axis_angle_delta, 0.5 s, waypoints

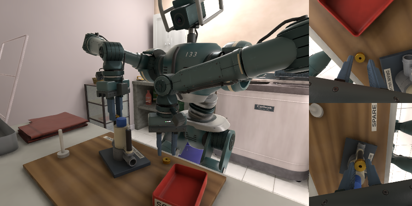R 413 -42 952, 0 0 -100, -96 -27 0, 23. L 344 128 858, -1 -1 -100, 73 -68 0, 32. Base. Camera 714 437 1125, -70 -68 -23, -70 72 0

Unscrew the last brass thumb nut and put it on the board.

right position: 0.0 -0.2 0.1; rotation: 0.00 -0.01 1.00 62.4; gripper: 0.0
left position: 0.0 0.0 0.0; rotation: 0.91 0.10 0.40 0.1
base: 0.0 0.0 0.0
